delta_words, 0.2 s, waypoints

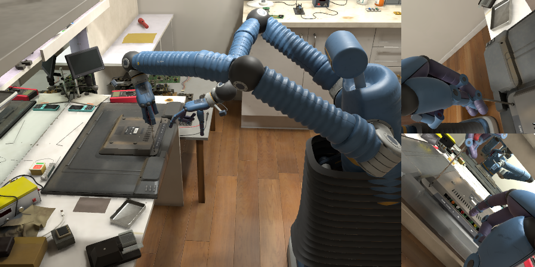R -81 865 1460, -34 94 -1, -94 -34 -3, 83, tips 15 -25 139, 15 111 142, 6 34 84, -8 32 70. L -217 775 1379, 18 98 8, -32 -1 95, 0, tips 17 -52 143, 24 -37 140, 6 -46 142, -9 -36 58. Camera 952, -1 52 85, 100 3 0

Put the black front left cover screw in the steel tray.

R left 2 near 4 tipaway 2 ccw 3 tipleft 1 close 11t500510502i500494500m500500497r500500500 L right 1 up 2 near 1 tipaway 0t500478491i494509495m498522487r500500501
